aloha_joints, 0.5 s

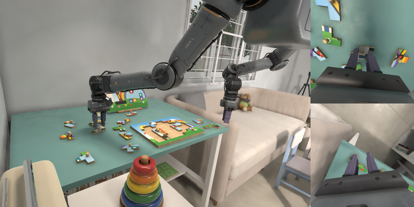R joints 47 35 -91 108 -73 -41 103, 290 -136 72, 0 0 -100, -81 59 0, 28. L joints 23 14 30 56 -2 -82 -21, 489 535 44, 0 0 -100, -18 98 0, 28. Torso joints 518. Base. Camera -358 683 408, 85 -46 -27, -45 -89 8
[0.398, 0.250, 0.525, 0.970, -0.039, -1.436, -0.360, 0.30, 0.828, 0.618, -1.592, 1.885, -1.279, -0.708, 1.797, 0.29, 0.518, 0.000, 0.000, 0.000]

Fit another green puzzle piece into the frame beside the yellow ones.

[0.404, 0.255, 0.521, 0.924, -0.038, -1.395, -0.359, 0.00, 0.828, 0.617, -1.592, 1.885, -1.279, -0.707, 1.797, 0.29, 0.518, 0.000, 0.000, 0.000]
